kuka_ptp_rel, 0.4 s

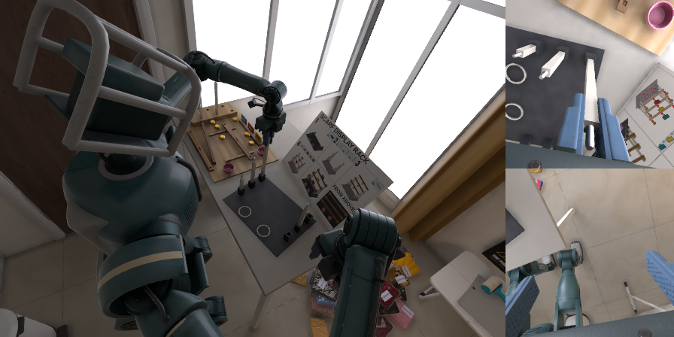R joints 107 66 -83 114 106 -109 50, 379 -300 328, -1 -2 -100, 1 -100 2, 110. L joints 105 51 -100 102 -80 89 -17, 461 238 237, 0 -1 -100, 92 39 0, 11. Torso joints 398. Base. Camera 129 -400 869, 27 61 -74, 94 -33 8

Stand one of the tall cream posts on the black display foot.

R: PTP_REL {A1 0.06, A2 0.00, A3 0.03, A4 -0.04, A5 0.06, A6 -0.07, A7 -0.01}
L: PTP_REL {A1 -2.15, A2 0.15, A3 -2.53, A4 0.72, A5 -2.26, A6 -3.89, A7 0.26}
L: GRIP(0.3)
